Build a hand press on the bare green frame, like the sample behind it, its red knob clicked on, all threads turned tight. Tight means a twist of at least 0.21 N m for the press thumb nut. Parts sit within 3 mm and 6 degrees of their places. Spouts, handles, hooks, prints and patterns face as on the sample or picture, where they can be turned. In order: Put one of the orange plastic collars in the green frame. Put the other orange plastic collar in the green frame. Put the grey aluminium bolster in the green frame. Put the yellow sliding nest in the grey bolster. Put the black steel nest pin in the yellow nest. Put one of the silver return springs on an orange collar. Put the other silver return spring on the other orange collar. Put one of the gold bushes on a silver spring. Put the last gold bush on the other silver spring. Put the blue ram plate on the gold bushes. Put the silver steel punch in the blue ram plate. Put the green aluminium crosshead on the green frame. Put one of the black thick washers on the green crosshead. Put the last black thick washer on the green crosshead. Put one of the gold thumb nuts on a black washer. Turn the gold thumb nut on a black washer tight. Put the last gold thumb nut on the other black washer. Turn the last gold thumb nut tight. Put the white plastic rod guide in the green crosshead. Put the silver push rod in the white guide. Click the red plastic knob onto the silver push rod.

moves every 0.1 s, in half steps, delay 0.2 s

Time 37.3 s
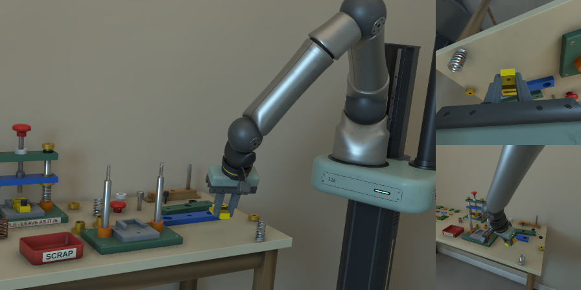C511 R510611604486591540406500467023e577491595

R428498426498484501500
R427504429498482501500
R422508434500482500500
R422514443500484500500
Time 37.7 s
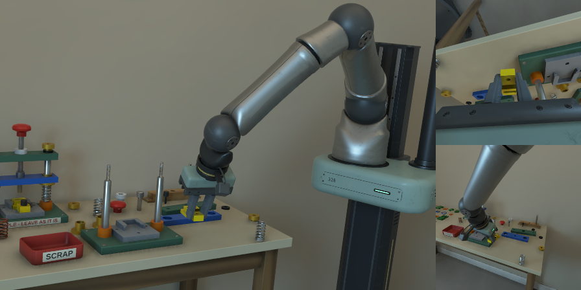C511 R495610587481591538410500456023e569501593

R428518457498488501500
R437520474499490502500
R453520486
R469516494500496500500
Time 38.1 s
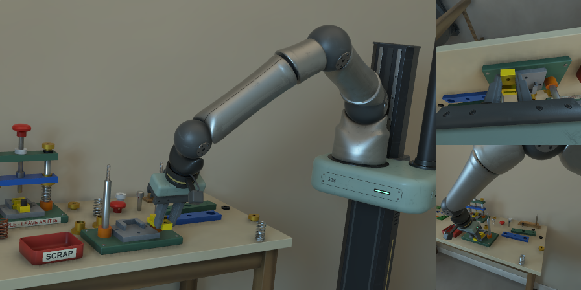C511 R478613576477591535416500446023e558513592

R485508498
hold
hold
hold
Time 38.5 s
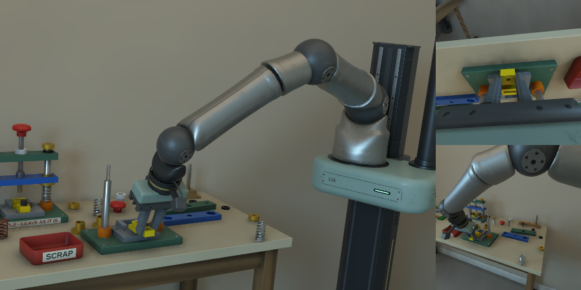C511 R473616575476591535417500444023e555517593

hold
R497508505
R492516510
R488512516
R487504520
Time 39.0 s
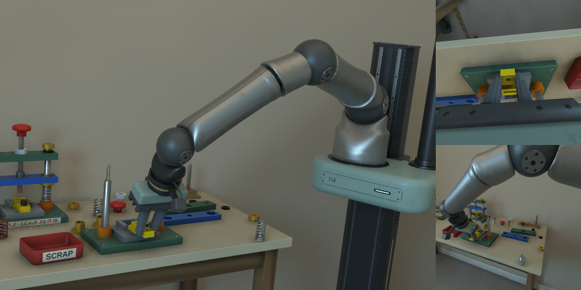C511 R472618576476591535417500444023e554518593

R485502523
R484502523
R485502523
R487502520
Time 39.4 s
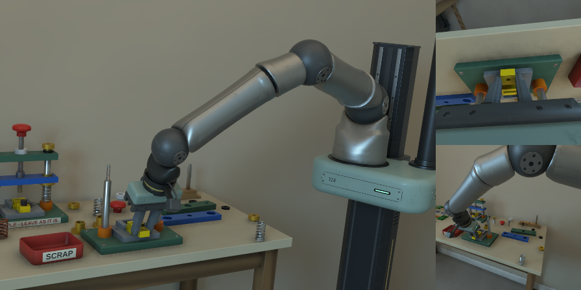C511 R469618580476591535417500444022e552518595

R493502512
hold
hold
hold
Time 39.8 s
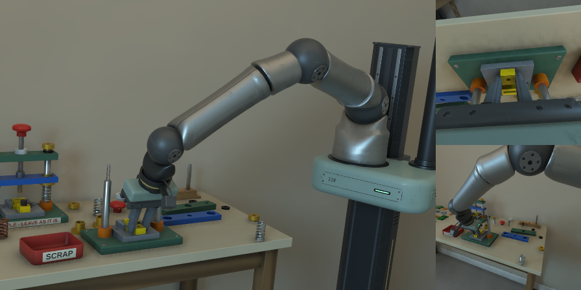C511 R467618583476591535417500444022e551517596

R501502502500500500513
hold
R498500501
hold
R503492495
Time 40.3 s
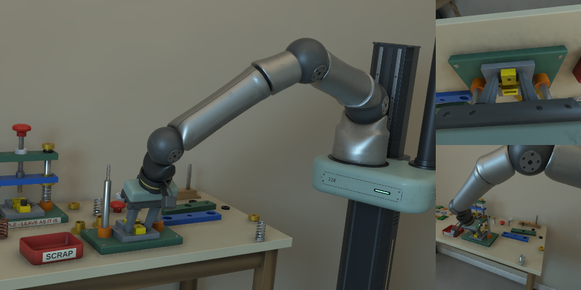C511 R467618583476591535417500444035e551517596

R508476490
R521466494
R539470506
R560474523
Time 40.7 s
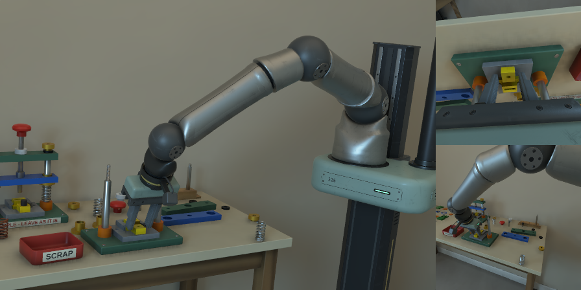C511 R469614582476591535417500444035e553514595

R578474541
R578476559
R566482575
R547492589
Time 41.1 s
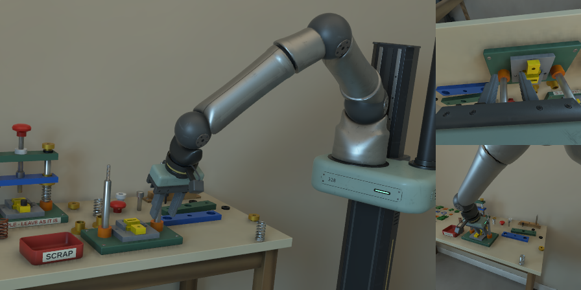C511 R484608591476591534417499444035e564499596

R529500598
R511506603
R496510605
R483512606
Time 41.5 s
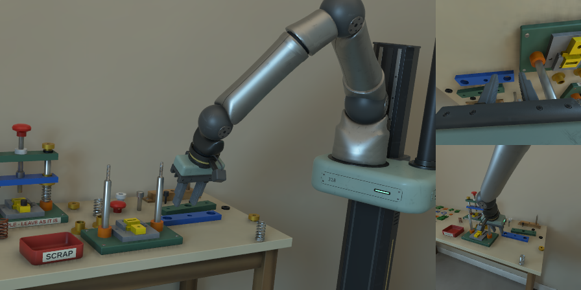C511 R491608612476591534417499444035e567489602

R479514605
R475512604
R470510604
R467510600
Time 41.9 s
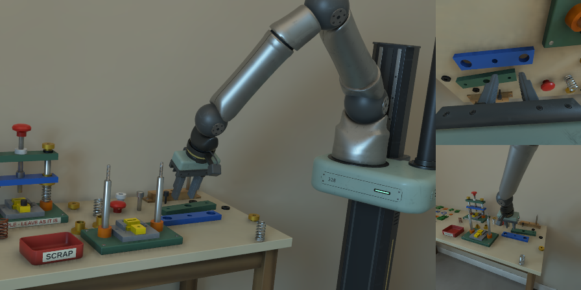C511 R487611635476591534417500444035e557487610

R465510601
R465508592
R468506579
R475504561
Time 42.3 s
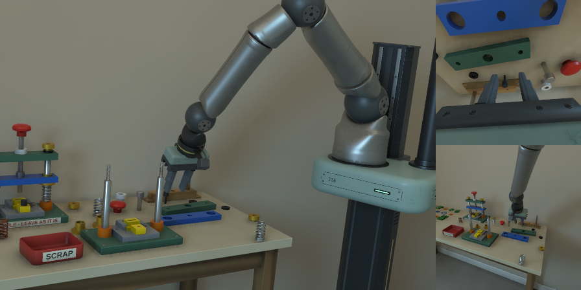C511 R479613657476591535417500444035e546487621

R481502545
R488500526
R494500510
hold
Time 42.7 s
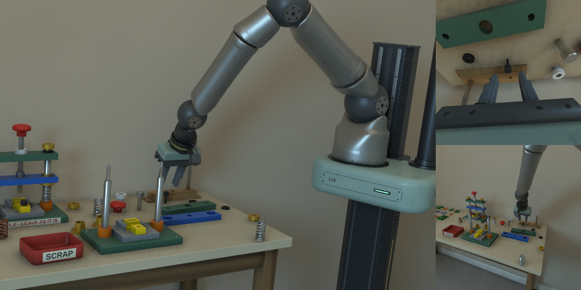C511 R475613666476591535417500444035e540488627

hold
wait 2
R502514499
R501528498
R499532498502502501500
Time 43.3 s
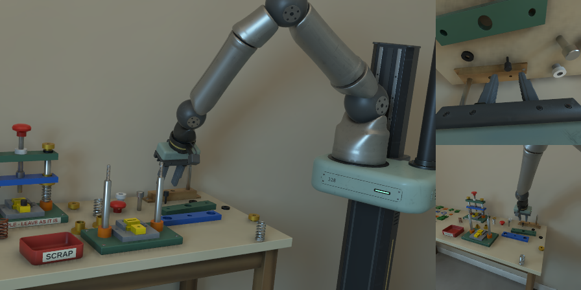C511 R475614667476591535417500444035e539488627

R500526500
R502514499500500500500
R500504500
hold
